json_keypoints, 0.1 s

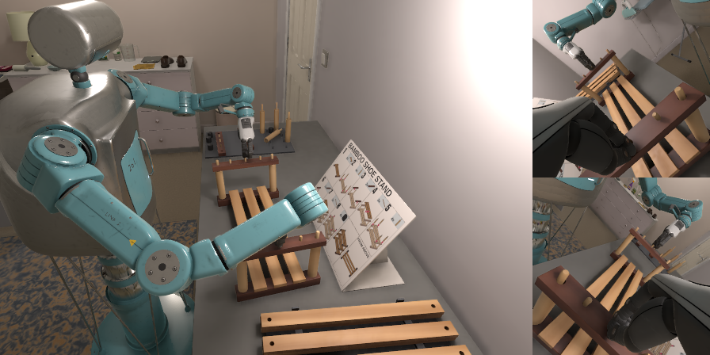R 507 -244 192, 0 -1 -100, -14 99 -1, 0, tips 16 41 124, 21 47 124, 4 54 125. L 462 205 199, 0 0 -100, -11 99 0, 0, tips 12 -45 122, 21 -45 124, 4 -52 125. Base. Camera 389 -803 767, 12 82 -55, 99 -14 0
{"right": {"points": [506.9, -243.0, 312.5, 508.2, -253.6, 192.5, 505.5, -233.7, 192.4], "thumb": [15.6, 40.9, 123.8], "index": [20.7, 47.0, 124.3], "middle": [3.9, 54.1, 125.1]}, "left": {"points": [461.4, 205.0, 318.6, 460.6, 215.2, 198.7, 462.7, 195.4, 198.6], "thumb": [11.7, -44.6, 122.2], "index": [21.2, -44.8, 123.6], "middle": [4.0, -51.7, 124.9]}, "base": [0.0, 0.0, 0.000]}

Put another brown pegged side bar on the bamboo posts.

{"right": {"points": [507.4, -243.0, 299.9, 507.5, -253.8, 180.0, 504.8, -234.0, 179.8], "thumb": [16.2, 51.6, 120.4], "index": [20.1, 41.3, 121.9], "middle": [4.3, 49.5, 123.2]}, "left": {"points": [463.0, 204.6, 317.6, 461.9, 214.8, 197.7, 464.0, 195.0, 197.6], "thumb": [15.7, -44.6, 123.2], "index": [21.2, -46.8, 124.6], "middle": [4.1, -50.7, 124.9]}, "base": [0.0, 0.1, 0.000]}
